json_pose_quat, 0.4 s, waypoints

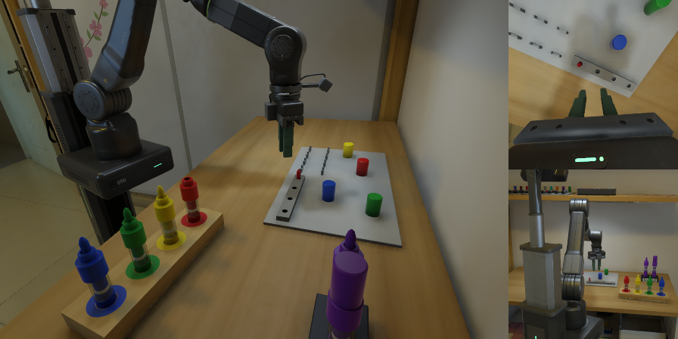R 624 120 122, 0 0 -100, 72 -69 0, 27. Base. Camera 934 -409 370, -55 71 -44, 81 59 -5
{"arm": {"position": [0.624, 0.120, 0.122], "rotation": [0.000, 0.919, 0.394, -0.002], "gripper": 0.027}, "base": [0.000, 0.000, 0.000]}

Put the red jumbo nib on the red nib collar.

{"arm": {"position": [0.632, 0.177, 0.081], "rotation": [-0.002, 0.919, 0.394, -0.001]}}
